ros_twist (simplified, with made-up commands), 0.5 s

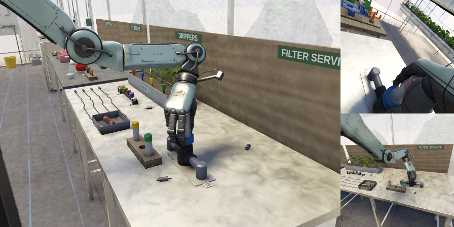R 586 211 103, 0 0 -100, -19 -98 0, 52, tips 19 20 149, 31 91 150, 8 90 150, -14 51 67. Base. Camera 811 -627 500, -29 89 -35, 96 29 -5

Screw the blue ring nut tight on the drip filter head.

twist: {linear: {x: 0.000, y: -0.001, z: 0.000}, angular: {x: 0.00, y: 0.00, z: 0.42}}
gripper: {position: 0.058}
thumb: {thumb_x: 0.000, thumb_y: -0.022, thumb_z: 0.002}
index: {index_x: 0.001, index_y: 0.017, index_z: 0.001}
middle: {middle_x: 0.000, middle_y: 0.018, middle_z: 0.002}
ring: {ring_x: 0.000, ring_y: 0.000, ring_z: 0.000}
cmd_vel: {linear: {x: 0.000, y: 0.000}, angular: {z: 0.000}}
